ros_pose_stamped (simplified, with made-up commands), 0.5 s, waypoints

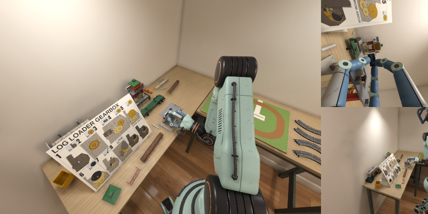R 421 -84 155, 90 44 1, 28 -58 77, 13, tips 0 -20 146, 7 5 145, -13 7 145. Base. Camera 42 174 719, 59 -31 -74, -46 -89 0
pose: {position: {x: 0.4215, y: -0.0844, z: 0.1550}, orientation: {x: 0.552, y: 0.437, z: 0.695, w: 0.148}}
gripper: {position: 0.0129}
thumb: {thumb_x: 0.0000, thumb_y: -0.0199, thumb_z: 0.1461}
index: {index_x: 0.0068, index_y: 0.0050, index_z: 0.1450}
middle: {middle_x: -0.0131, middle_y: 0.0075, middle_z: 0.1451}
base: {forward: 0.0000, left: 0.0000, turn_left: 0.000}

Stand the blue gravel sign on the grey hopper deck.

pose: {position: {x: 0.4215, y: -0.0843, z: 0.1547}, orientation: {x: 0.552, y: 0.437, z: 0.695, w: 0.148}}
gripper: {position: 0.0354}
thumb: {thumb_x: 0.0000, thumb_y: -0.0259, thumb_z: 0.1470}
index: {index_x: 0.0224, index_y: 0.0133, index_z: 0.1465}
middle: {middle_x: -0.0221, middle_y: 0.0126, middle_z: 0.1470}
